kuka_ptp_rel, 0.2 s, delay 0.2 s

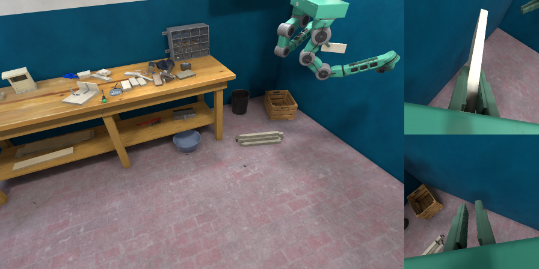R joints 19 -17 57 75 91 -122 158, 510 -218 894, 38 67 -64, 87 -49 0, 15. L joints 34 -68 53 131 90 -114 158, 317 221 946, 63 -53 -57, -64 -77 0, 14. Torso joints 195. Base. Camera -702 -1816 1604, -7 77 -64, 100 5 -5

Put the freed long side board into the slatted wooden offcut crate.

R: PTP_REL {A1 -0.03, A2 0.05, A3 -0.02, A4 -0.14, A5 -0.11, A6 0.16, A7 -0.17}
L: PTP_REL {A1 -0.08, A2 0.17, A3 -0.08, A4 -0.08, A5 -0.08, A6 0.09, A7 0.00}
L: GRIP(0.0)
SET_torso({t1 -17.4})
